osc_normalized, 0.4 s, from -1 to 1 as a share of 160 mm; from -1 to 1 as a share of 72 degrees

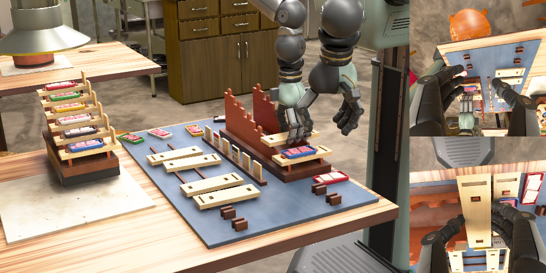R 351 89 96, 0 1 -100, 0 100 1, 44, tips 0 -32 145, 23 30 146, 0 30 146, -23 30 146. L 452 386 233, -6 -25 -97, 97 -23 0, 53, tips 0 36 144, 23 -34 146, 0 -34 146, -23 -34 146. Base. Camera 1080 1266 616, -36 -87 -35, -92 40 -5

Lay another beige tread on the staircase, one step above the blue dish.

[0.000, -0.003, -0.059, 0.000, 0.000, 0.000, 0.53, 0.000, 0.000, 0.000, 0.000, 0.000, 0.000, 0.000, 0.000, 0.000, 0.000, 0.000, 0.000, 0.000, 0.000, 0.000, 0.000, 0.000, 0.000, 0.16, 0.000, 0.000, 0.000, 0.000, 0.000, 0.000, 0.000, 0.000, 0.000, 0.000, 0.000, 0.000, 0.000, 0.000, 0.000]
